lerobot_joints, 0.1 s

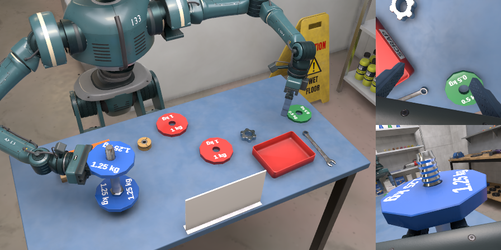R joints 27 61 -44 108 -19 24 -102, 490 -152 168, 50 87 0, 87 -50 2, 27. L joints 53 87 -58 91 -83 80 -131, 399 499 90, 7 -17 -98, -71 69 -17, 110. Torso joints 408. Base. Camera 1267 -283 1056, -66 30 -69, 42 91 0
{"right_j1.pos": 27.2, "right_j2.pos": 61.5, "right_j3.pos": -44.0, "right_j4.pos": 108.3, "right_j5.pos": -18.5, "right_j6.pos": 24.2, "right_j7.pos": -101.6, "right_grip.pos": 24, "left_j1.pos": 52.8, "left_j2.pos": 86.6, "left_j3.pos": -57.8, "left_j4.pos": 91.4, "left_j5.pos": -82.5, "left_j6.pos": 80.3, "left_j7.pos": -131.4, "left_grip.pos": 100, "t1.pos": 408.4, "forward.pos": 0.0, "left.pos": 0.0, "turn_left.pos": 0.0}

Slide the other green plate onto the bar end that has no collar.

{"right_j1.pos": 27.3, "right_j2.pos": 61.6, "right_j3.pos": -44.2, "right_j4.pos": 108.3, "right_j5.pos": -18.6, "right_j6.pos": 24.2, "right_j7.pos": -101.3, "right_grip.pos": 7, "left_j1.pos": 52.1, "left_j2.pos": 85.6, "left_j3.pos": -58.1, "left_j4.pos": 85.6, "left_j5.pos": -88.8, "left_j6.pos": 82.5, "left_j7.pos": -133.0, "left_grip.pos": 100, "t1.pos": 408.3, "forward.pos": 0.0, "left.pos": 0.0, "turn_left.pos": 0.0}
